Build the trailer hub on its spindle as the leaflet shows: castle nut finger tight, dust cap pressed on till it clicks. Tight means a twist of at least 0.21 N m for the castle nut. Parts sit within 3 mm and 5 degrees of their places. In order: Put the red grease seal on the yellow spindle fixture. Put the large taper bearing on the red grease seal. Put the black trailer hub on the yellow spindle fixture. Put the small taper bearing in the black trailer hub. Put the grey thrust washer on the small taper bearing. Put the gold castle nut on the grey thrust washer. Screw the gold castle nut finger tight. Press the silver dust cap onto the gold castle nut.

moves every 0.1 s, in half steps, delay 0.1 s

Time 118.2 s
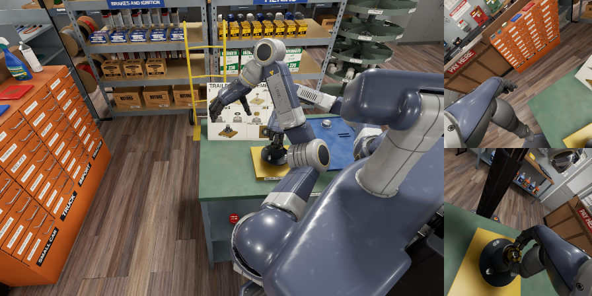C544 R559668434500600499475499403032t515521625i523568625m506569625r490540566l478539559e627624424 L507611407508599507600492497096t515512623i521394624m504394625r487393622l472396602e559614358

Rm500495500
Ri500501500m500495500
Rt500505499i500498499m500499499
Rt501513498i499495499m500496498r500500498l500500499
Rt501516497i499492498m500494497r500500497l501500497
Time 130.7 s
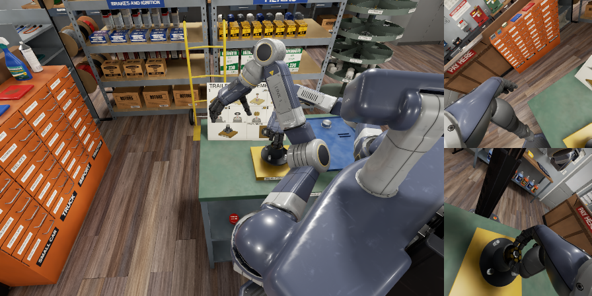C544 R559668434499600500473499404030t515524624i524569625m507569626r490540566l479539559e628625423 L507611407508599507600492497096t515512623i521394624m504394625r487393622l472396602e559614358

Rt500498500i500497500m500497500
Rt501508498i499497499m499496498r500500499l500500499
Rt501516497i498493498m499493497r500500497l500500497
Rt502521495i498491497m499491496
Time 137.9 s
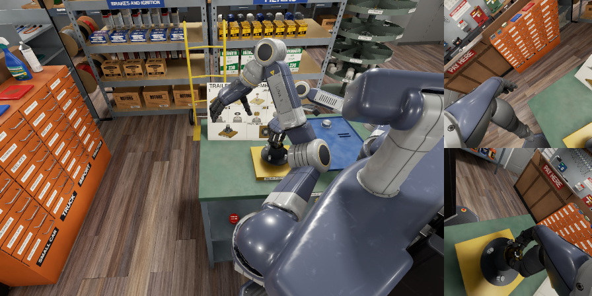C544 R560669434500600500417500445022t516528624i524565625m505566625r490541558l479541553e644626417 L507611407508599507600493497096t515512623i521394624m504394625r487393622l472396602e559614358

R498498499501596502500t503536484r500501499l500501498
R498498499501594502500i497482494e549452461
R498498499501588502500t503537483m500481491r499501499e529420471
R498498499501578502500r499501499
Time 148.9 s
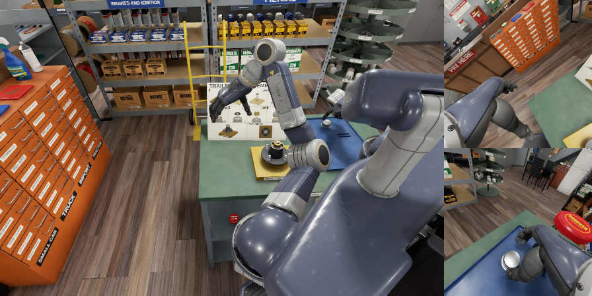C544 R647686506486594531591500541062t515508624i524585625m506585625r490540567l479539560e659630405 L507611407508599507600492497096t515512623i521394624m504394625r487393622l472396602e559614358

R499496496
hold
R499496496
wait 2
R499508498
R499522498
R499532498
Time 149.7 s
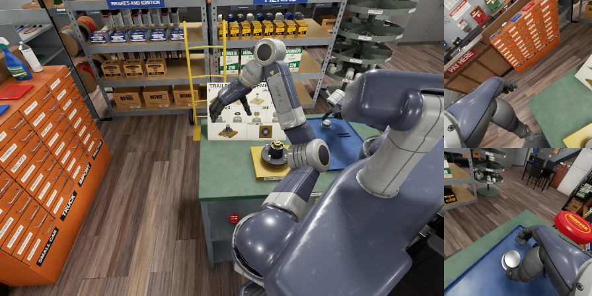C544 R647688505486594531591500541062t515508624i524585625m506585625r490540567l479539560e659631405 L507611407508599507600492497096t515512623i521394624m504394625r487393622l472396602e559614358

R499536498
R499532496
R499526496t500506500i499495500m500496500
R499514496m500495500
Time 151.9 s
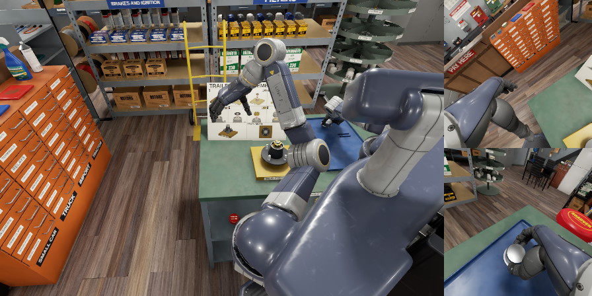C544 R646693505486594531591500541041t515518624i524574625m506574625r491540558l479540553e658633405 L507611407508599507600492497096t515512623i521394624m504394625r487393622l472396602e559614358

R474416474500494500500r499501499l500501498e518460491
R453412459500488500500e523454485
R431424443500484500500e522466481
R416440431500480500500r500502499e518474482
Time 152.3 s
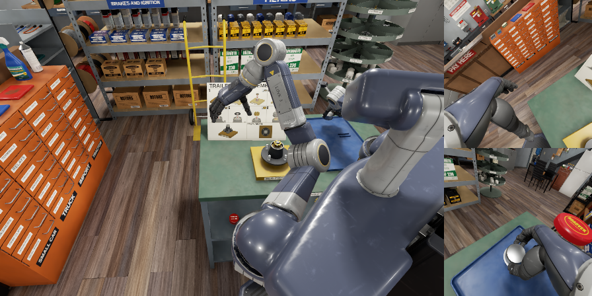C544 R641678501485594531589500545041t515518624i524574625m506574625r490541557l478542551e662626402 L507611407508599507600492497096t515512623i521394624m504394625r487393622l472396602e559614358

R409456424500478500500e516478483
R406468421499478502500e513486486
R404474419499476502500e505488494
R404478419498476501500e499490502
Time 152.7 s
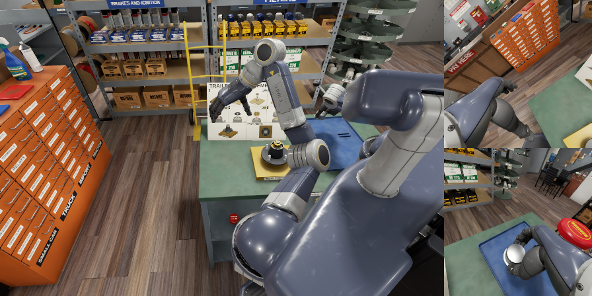C544 R621667485480594528581500559041t515518624i524574625m506574625r490543556l478542551e666621398 L507611407508599507600492497096t515512623i521394624m504394625r487393622l472396602e559614358

R404478419498476501500e491494513
R402476420500476500500e483492520
R402478420500478500500e477488528
R402478420498478501500e472486533
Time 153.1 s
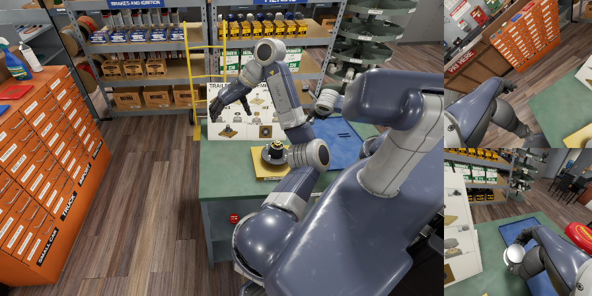C544 R600662467475594524569499572041t515518624i524574625m506574625r490543556l478542551e664619400 L507611407508599507600492498096t515512623i521394624m504394625r487393622l472396602e559614358

R402478420498476501500e462490540
R402478420498476501500e454488544
R405482423501478502500e445486547
R412486425501478502500e438492545
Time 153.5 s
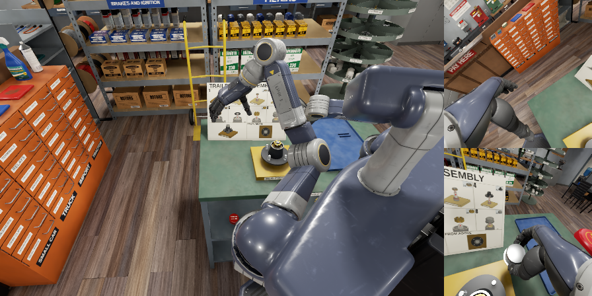C544 R579658449472594519555500583041t515518624i524574625m506574625r490543556l478542551e656615409 L507611407508599507600492497096t515512623i521394624m504394625r487393622l472396602e559614358

R426492438498482501500e436492539
R442502450498486501500e446496530
R461508467500490500500
R482512482
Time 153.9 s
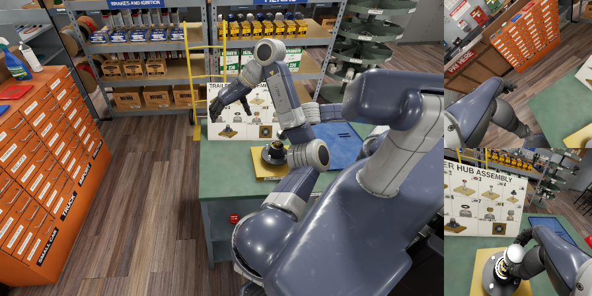C544 R562657436469594515544500590041t515518624i524574625m506574625r490543556l478542551e642613418 L507611407508599507600492497096t515512623i521394624m504394625r487393622l472396602e559614358

R493508491
hold
hold
hold
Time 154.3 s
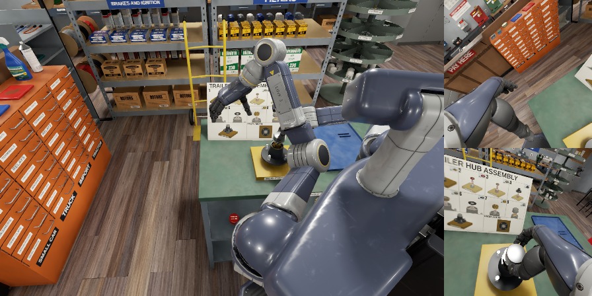C544 R560659434469594514542500591041t515518624i524574625m506574625r490543556l478542551e640614419 L507611407508599507600492497096t515512623i521394624m504394625r487393622l472396602e559614358

hold
R499506498t503531491i498484496m500485496l500500501
R499514498t504540486i498479495m499481494
R499520498
R499524498t505541485i497478494m500480493
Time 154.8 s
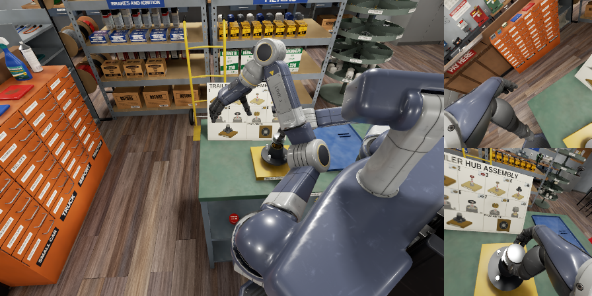C544 R560661434469594514542500591040t515519624i524574625m506574625r490543556l478542551e640615419 L507611407508599507600492497096t515512623i521394624m504394625r487393622l472396602e559614358

R499524496m500480493
R499524496
R499524496
R499524498e502508501
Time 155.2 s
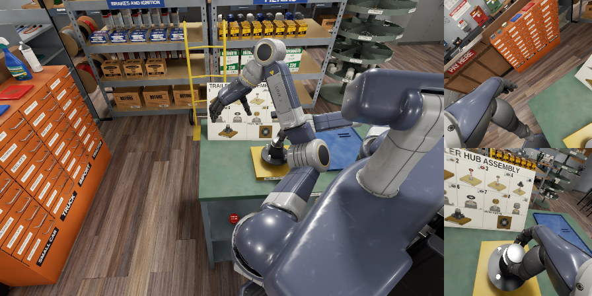C544 R560667434469594514542500591040t516519624i524574625m505573625r490543556l478542551e640618419 L507611407508599507600492497096t515512623i521394624m504394625r487393622l472396602e559614358

R499522498e502502501
R499524498e502510499
R498524499e501510502
R498524499496500499500e500512500
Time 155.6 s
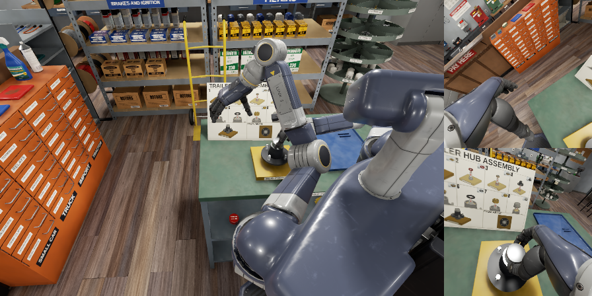C544 R560668434468593516542498591039t517518624i524573625m506573624r490543556l478542551e640619419 L507610406508599507600493497096t515512623i521394624m504394625r487393622l472396602e559614358

Re498510501
hold
hold
hold
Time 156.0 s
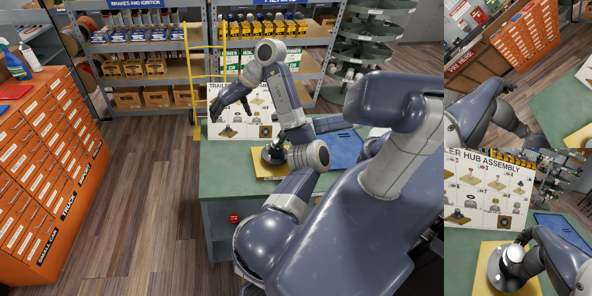C544 R560668434468593516542498591040t517518624i524573625m506572623r490543556l478542551e640619419 L507611406508599507600493497096t515512623i521394624m504394625r487393622l472396602e559615358

R497514497
R497504497
R497498497
R499490496
R498490494
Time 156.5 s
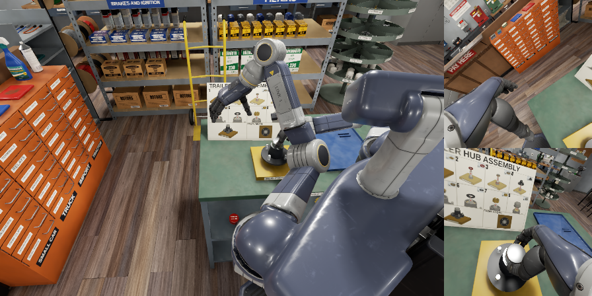C544 R560668434469594514542500591040t516518624i524573625m505572624r490543556l478542551e640619419 L507611407508599507600492497096t515512623i521394624m504394625r487393622l472396602e559614358

hold
hold
R499494496t502522495i499489498m500490497
R499498496t500499500i500499500m500499500
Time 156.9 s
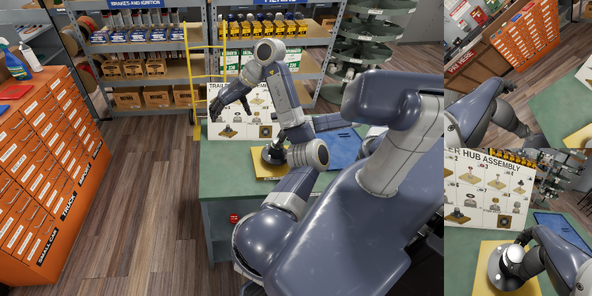C544 R560668434469594514542500591040t516518624i523573625m505573625r490543556l478542551e640619419 L507611407508599507600492497096t515512623i521394624m504394625r487393622l472396602e559614358

Rt500498500i500501500m500501500
Rt500498500i500503500m500502500
Rt500497500i500503500m500503500
R499498496t500493500i500507500m500508500r500499502l500499501
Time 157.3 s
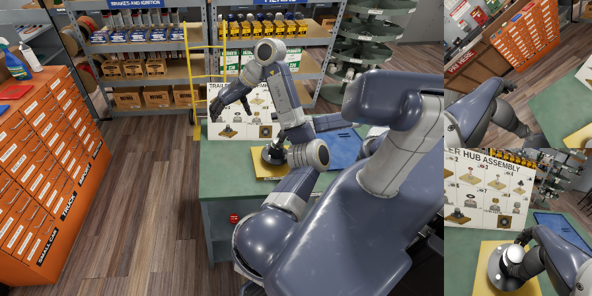C544 R560668434468594514542500591045t516516625i524576625m505575625r490543556l478542551e640619419 L507610407508599507600493497096t515512623i521394624m504394625r487393622l472396602e559614358

R499490496t500491500i500511500m501513500r500500504l500500503
R499478498t499494500i500507500m501509500r500499505l500499504
R501460498t499498500m501503500r500499503e499480498
R505444496r500497504l501498504e507472496
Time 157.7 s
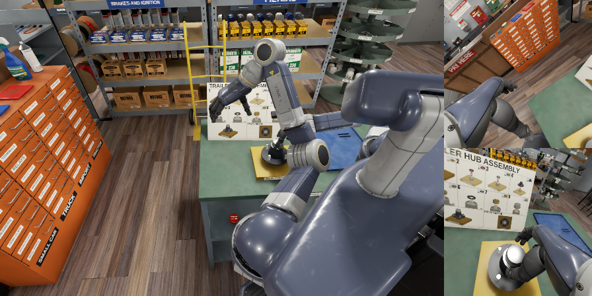C544 R560664434468594514542500591064t515507625i524586625m506587625r490542560l478541555e640616419 L507611407508599507600492498096t515512623i521394624m504394625r487393622l472396602e559614358

R526436495t500501500e530472483
R550438492m500499500r500499503l501499503e555454461
R574448491r500500502e586452436
R590460489r500500502e599482417
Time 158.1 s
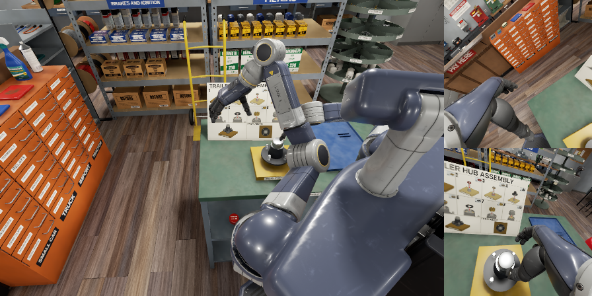C544 R568651434469594514542500591063t515508625i524586625m506586625r490540564l479539559e652607411 L507611407508599507600492497096t515512623i521394624m504394625r487393622l472396602e559614358

R596468487l500500501e600514407
R592474488e590528401
R579478492
R562482492e545542433
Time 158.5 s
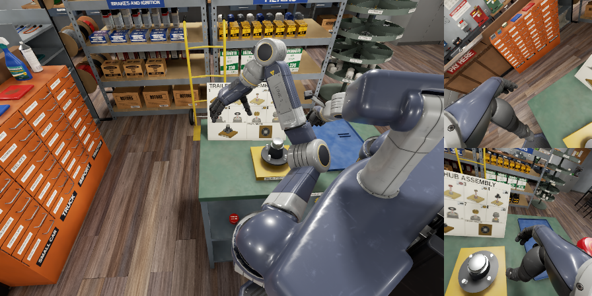C544 R587645432468594514542500591063t515508625i524586625m506585625r490540566l479539560e668610394 L507610407508599507600493497096t515512623i521394624m504394625r487393622l472396602e559614358

R542488494e527534455
R526494495e513522473
R512496497e505510488
hold
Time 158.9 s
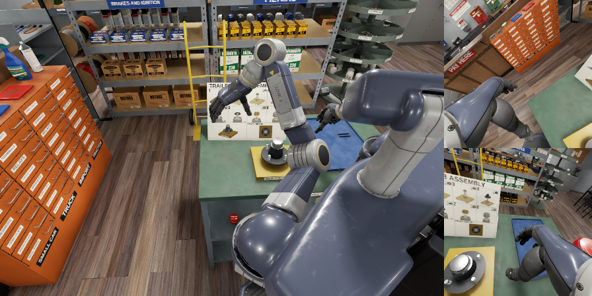C544 R597642431468594514542500591063t515508625i524586625m506585625r490540566l479539560e675617383 L507611407508599507600492497096t515512623i521394624m504394625r487393622l472396602e559614358

hold
hold
hold
R499498496
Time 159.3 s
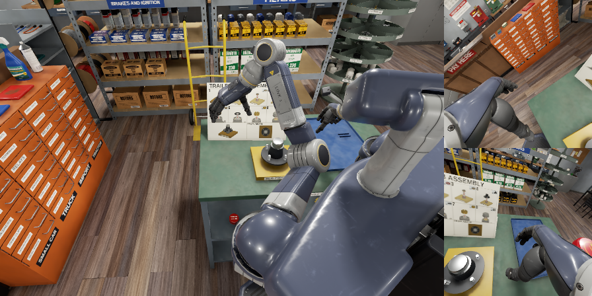C544 R597642431468594514542500591063t515508625i524586625m506585625r490540566l479539560e675617383 L507611407508599507600492497096t515512623i521394624m504394625r487393622l472396602e559614358

hold
hold
hold
hold
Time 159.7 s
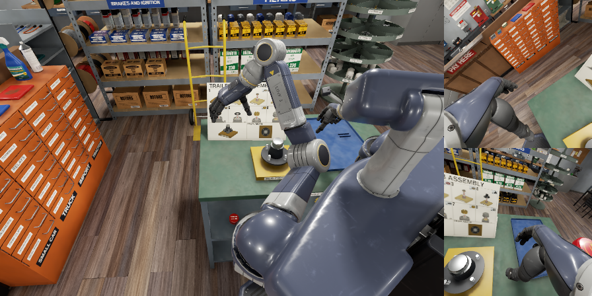C544 R597642431468594514542500591063t515508625i524586625m506585625r490540566l479539560e675617383 L507611407508599507600492497096t515512623i521394624m504394625r487393622l472396602e559614358

done
